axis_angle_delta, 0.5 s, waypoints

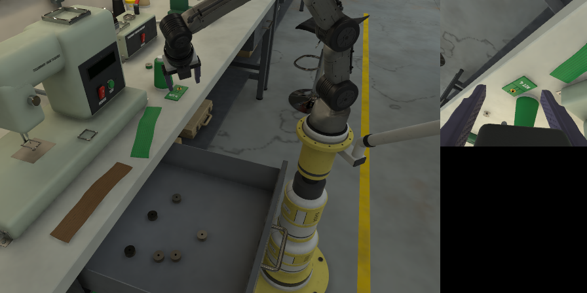R 390 -198 308, -22 -51 -83, 97 -15 -17, 68. Camera 658 571 771, -34 -67 -65, -90 43 2

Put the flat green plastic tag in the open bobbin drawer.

position: -0.3 -7.6 -2.0; rotation: -0.25 -0.18 -0.95 22.1
